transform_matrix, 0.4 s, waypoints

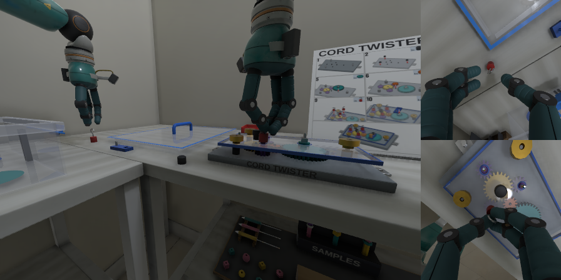R 446 81 67, 3 -2 -100, 81 -59 4, 0, tips 0 -4 141, 12 8 143, -12 5 144. L 390 554 67, 0 0 -100, -62 -78 0, 30, tips 0 24 146, 12 -23 147, -12 -23 147. Base. Head 28 12. Camera 168 44 98, 86 46 -21, 47 -88 0
right matrix: 0.586 0.809 0.034 0.446 0.810 -0.586 -0.022 0.081 0.002 0.040 -0.999 0.067; gripper: 0.000; thumb: 0.000 -0.004 0.141; index: 0.012 0.008 0.143; middle: -0.012 0.005 0.144
left matrix: 0.785 -0.620 -0.004 0.390 -0.620 -0.785 -0.001 0.554 -0.002 0.003 -1.000 0.067; gripper: 0.030; thumb: 0.000 0.024 0.146; index: 0.012 -0.023 0.147; middle: -0.012 -0.023 0.147
base: 0.000 0.000 0.000
head: 0.489 0.208

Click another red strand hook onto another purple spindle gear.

right matrix: 0.587 0.810 0.025 0.447 0.810 -0.586 -0.031 0.080 -0.010 0.039 -0.999 0.068; gripper: 0.004; thumb: 0.000 -0.009 0.142; index: 0.012 0.014 0.145; middle: -0.012 0.010 0.145
left matrix: 0.785 -0.620 -0.004 0.390 -0.620 -0.785 -0.001 0.554 -0.003 0.003 -1.000 0.067
